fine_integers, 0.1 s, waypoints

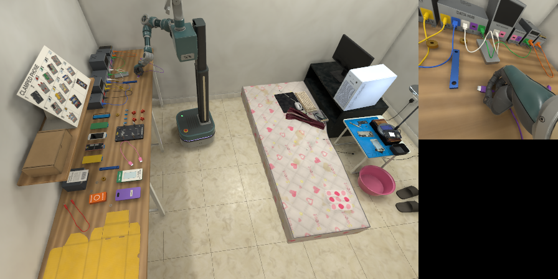R 453 -177 3, 16 21 -97, 80 -60 0, 0, tips 18 42 105, 20 52 107, 7 45 63, -10 43 56, -22 41 51. Base. Camera 262 1647 1305, -15 -58 -80, -97 26 -1
45348,-17697,346,-26881,-13441,-3562,0,1755,4199,10487,1980,5157,10700,671,4482,6313,-996,4322,5603,-2225,4143,5138,0,0,0

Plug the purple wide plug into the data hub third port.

45154,-17703,-154,-26846,-13490,-3427,108,1937,5072,10062,2101,4244,10173,669,4503,6373,-1003,4340,5575,-2188,4135,5169,-7,-53,0
